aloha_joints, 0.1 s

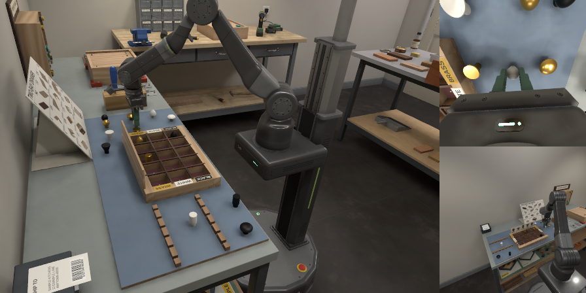R joints 27 51 74 0 56 -26, 542 -315 37, 0 0 -100, -1 -100 0, 26. Torso joints 476. Base. Camera 781 896 660, -40 -75 -52, -90 44 6
[0.464, 0.887, 1.285, -0.001, 0.969, -0.450, 0.24, 0.476, 0.000, 0.000, 0.000]

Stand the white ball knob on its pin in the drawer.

[0.464, 0.875, 1.281, -0.001, 0.986, -0.450, 0.15, 0.476, 0.000, 0.000, 0.000]
